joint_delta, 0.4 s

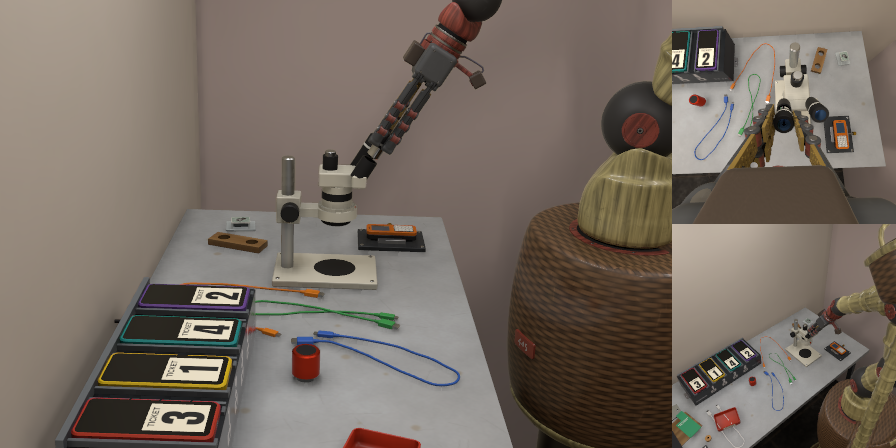R joints 42 -27 30 129 30 23 -49, 376 -237 281, 47 -16 -87, -33 -95 0, 29. Torso joints 266. Camera 910 1081 651, -30 -89 -35, -95 31 3

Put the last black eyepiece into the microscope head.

R494510521488523481480471
